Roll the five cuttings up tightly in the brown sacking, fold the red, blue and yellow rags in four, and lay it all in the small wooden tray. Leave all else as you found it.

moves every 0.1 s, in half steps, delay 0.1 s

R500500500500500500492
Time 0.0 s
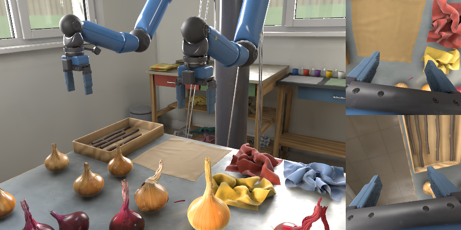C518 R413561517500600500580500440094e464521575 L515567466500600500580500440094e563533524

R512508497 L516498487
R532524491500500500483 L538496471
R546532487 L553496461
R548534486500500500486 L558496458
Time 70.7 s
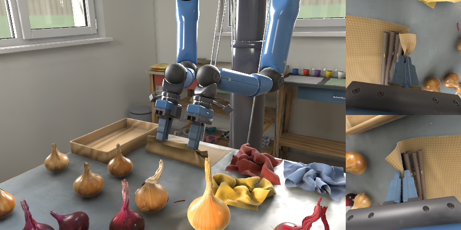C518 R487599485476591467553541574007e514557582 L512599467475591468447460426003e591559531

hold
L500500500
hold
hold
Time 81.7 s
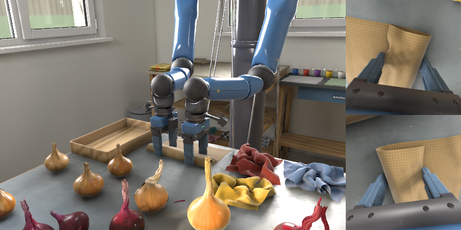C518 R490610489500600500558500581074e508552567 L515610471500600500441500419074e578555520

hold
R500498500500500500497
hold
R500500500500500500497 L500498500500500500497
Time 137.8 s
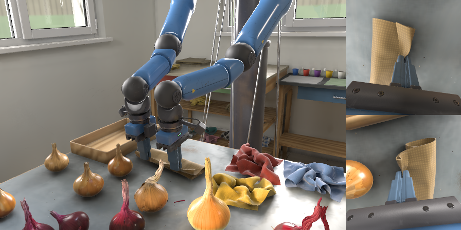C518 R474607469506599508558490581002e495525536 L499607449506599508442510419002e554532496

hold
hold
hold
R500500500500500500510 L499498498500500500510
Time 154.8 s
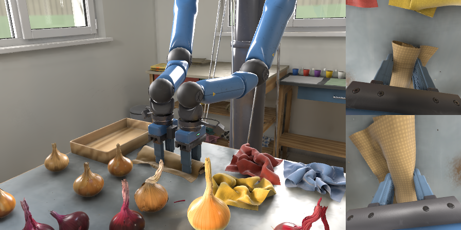C518 R490610471500600500561500579041e506539548 L510610454500600500439500420040e569547508

hold
R502500499500500500497 L501500502500500500497
R502500499500500500496 L501500502500500500496
R501500502498500501508 L500500500500500500508
hold
R500500500500500500500 L500500500500500500497
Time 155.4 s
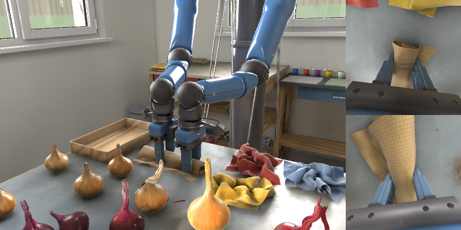C518 R490610471500600500561500579040e506539548 L510610454500600500439500420038e569548508

R499500498500500500497
hold
L501498502500500500508
L501498502500500500497
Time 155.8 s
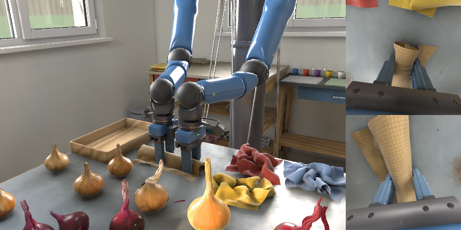C518 R490610471500600500561500580035e506539548 L510610454500600500440500420035e569548508

R500498500500500500497
hold
R500500500500500500497
L500500500500500500497
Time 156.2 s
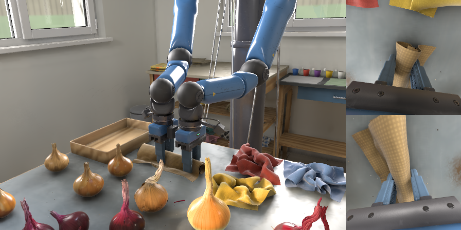C518 R490610471500600500561500580030e506539548 L511610454500600500440500420033e569548508

R500500500500500500497
L500500500500500500497
hold
hold
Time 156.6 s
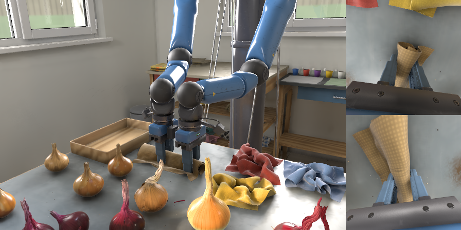C518 R490610471500600500560500580030e506539548 L510610454500600500440500420028e569548508

R513498516 L514500517
R523498533 L526498533
R528500539500500500508 L529498538
R528502537 L527500535
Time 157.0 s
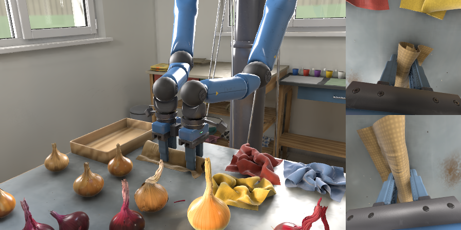C518 R493610475500600500560500580029e507543552 L514610459500600500439500420028e572550511

R525502531 L524500530
R519502526 L520500523
R515502519 L515500519
R510502515502502499510 L511500514500500500504
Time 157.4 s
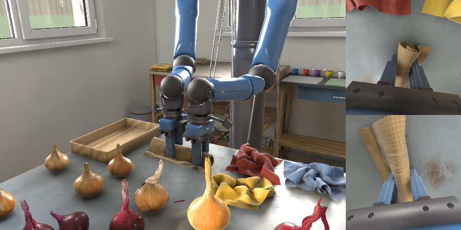C518 R498610481500600500560500580030e510548560 L519610465500600500439500420028e578554517

R507502510 L508500509
R506500506500500500500 L503500505500500500508
R505498504 L502500503
R502498503500500500497 L502500503500500500503
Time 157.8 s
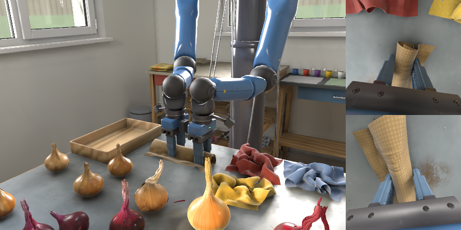C518 R500610483500600500561500579040e511549562 L520610467500600500439500420035e580555519

R502500503500500500496 L502500503
R502500503500500500510 L502500503500500500504
R501500502
R500500500500500500506
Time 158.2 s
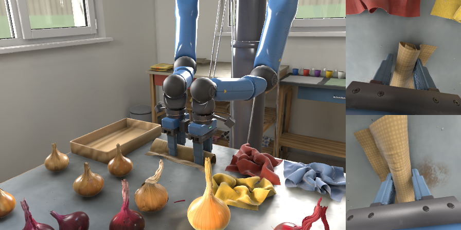C518 R500610484500600500561500579036e511550563 L521610467500600500439500420042e581555520

hold
hold
hold
hold
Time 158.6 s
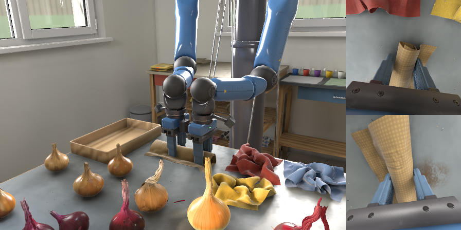C518 R500610484500600500561500579042e511550563 L521610467500600500439500420042e581555520

hold
R500500500500500500508 L500498500500500500508
R500498500
R500494500 L499494498
R499484498 L499482498
R499472498 L500472500
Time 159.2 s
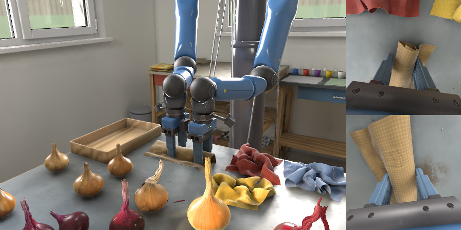C518 R500609484500600500561500579050e511550563 L520609467500600500439500420046e581555520

R498460501 L500460500
R498454501 L500454500
R497460499 L499460498
R496470500500500500493 L497472499502500499493
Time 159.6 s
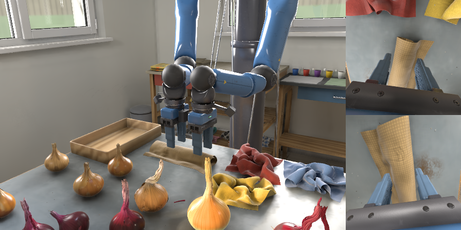C518 R499600483500600500561500579050e511549562 L520600467500600500439499420050e580555519

R490484499503500498500 L492486495503500498500
R479496497507500496500 L487496491507500496500
R465502494508500495500 L480500487507500493493
R453502494506500494493 L472502482507500493500
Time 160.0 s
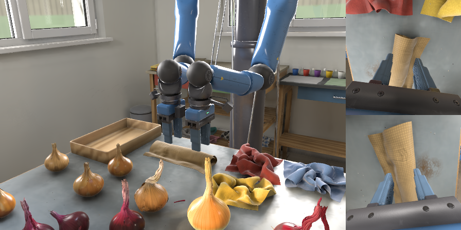C518 R496598483502600503561496579043e510548560 L518598466502600503440504420037e577553516

R445502492506500494500 L467502478507500496493
R444502494507500496493 L465502479507500496500
R465502497 L478502488503500498493
R487500499502500499493 L492500495
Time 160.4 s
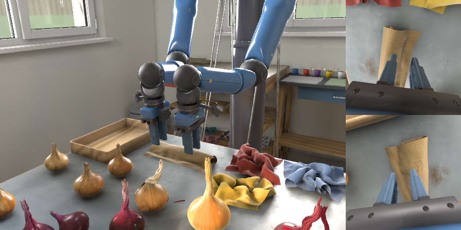C518 R484598481506599508560490579029e503543554 L511598461506599508440511421023e568548509

L503498501500500500493
R503498501498500501493
L500500500500500500497
R501500502500500500497
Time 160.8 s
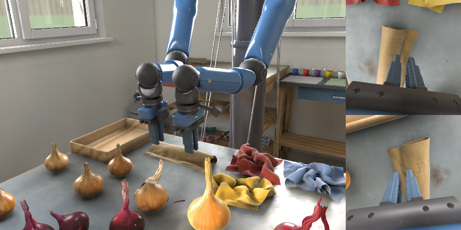C518 R484598481506599508560490579015e502543553 L511598461506599509440511421012e567547508

hold
R499504498 L500502500
R498520497505500497500 L500520500505500497500
R497538495510500493500 L499538498509500492500
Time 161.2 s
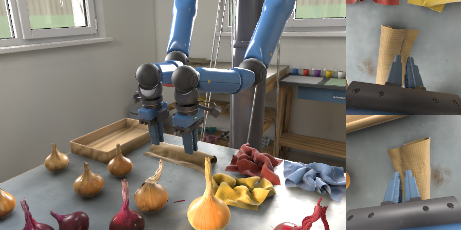C518 R484599481507599509560489579012e502543553 L511599461507599509440511421012e567547508

R496542493511500491500 L498540497509500492500
R495536496509500492500 L499536498510500493500
R497526499505500497500 L500528500
R501520502 L501520502
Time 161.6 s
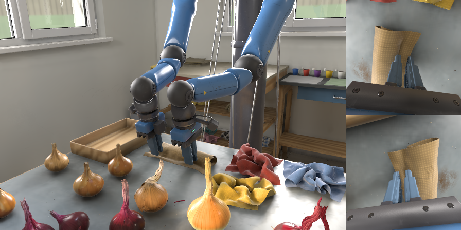C518 R483608480513598517559479578012e499536546 L511608460513598517441521422012e563543504

R503514501 L502516503
R501510502 L501512502
R501506502
hold
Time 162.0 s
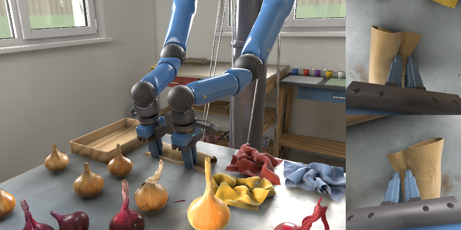C518 R483611480512598516559480578012e499535545 L511611461512598516441520422012e563542504

hold
R501504502500500500504 L503504501500500500504
R501504502498500501508 L503504501498500501508
hold
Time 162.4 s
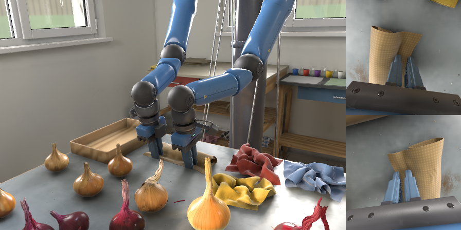C518 R483611480512598516559480578012e499536545 L511611461512598516440520422013e563542504

R502504503498500501512 L501504502498500501505
R502504503498500501500 L502504503497500502500
R501506502498500501505 L501504502497500502504
R501506502497500502500
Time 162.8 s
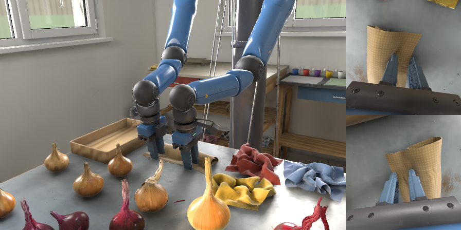C518 R483610480510598514560483578028e500537547 L511611461510599514440517422027e564544505

R501506502497500502504 L500504500498500501504
L500504500497500502500
R501506502498500501505 L500504500497500502504
hold
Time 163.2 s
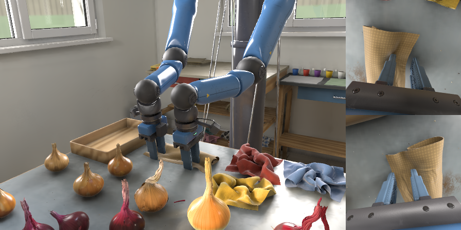C518 R484610480509599512560485579036e501539549 L511611461509599511440515421035e566545507

R500506504498500501504 L500504500498500501505
R500506504498500501500
R502506503498500501504 L500504500497498502504
R501504502498500501500
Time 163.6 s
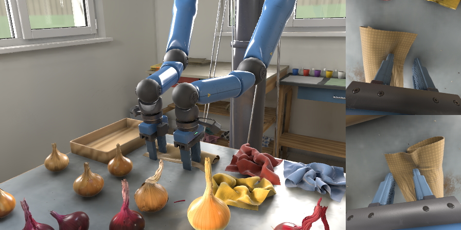C518 R484611481507599510560488579044e501541551 L511611462508599510440513421044e567546508

R501504502498500501500 L500502500498500501500
hold
L500502500
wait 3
R501496502 L500494500
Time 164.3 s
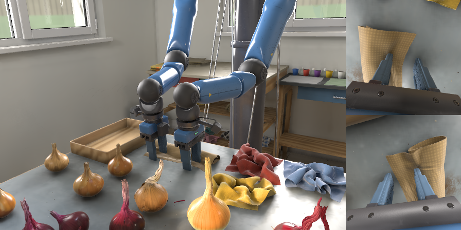C518 R484611481506599508560490579044e502542552 L511611462506599508440510421044e568547509

R502488503502500499494 L500488500500500500492
R502488503 L502490503502500499500
R503496505503500498493 L507494507505500497500
R504500507 L507496507507500496492
